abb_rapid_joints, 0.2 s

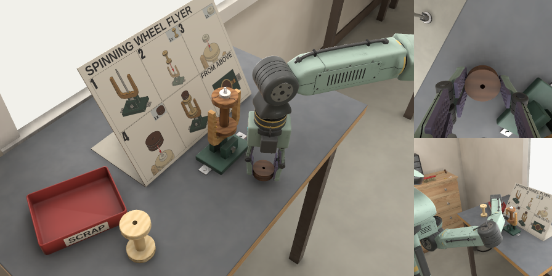R joints 69 106 -84 116 107 -89 -71, 649 -62 42, 0 0 -100, 87 49 0, 46. Torso joints 615. Base. Camera 409 510 763, 40 -58 -72, -83 -56 -1
MoveAbsJ [68.6,106.2,-83.6,116.3,107.2,-88.5,-70.7], vmax, fine, tool0;
g_MoveTo 45.8;
Set_torso [614.7];
Set_base [0.0,0.0,0.0];

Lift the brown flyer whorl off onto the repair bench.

MoveAbsJ [68.5,105.8,-85.2,116.9,106.1,-87.1,-68.4], vmax, fine, tool0;
g_MoveTo 40.1;
Set_torso [613.6];
Set_base [-0.1,0.2,0.0];
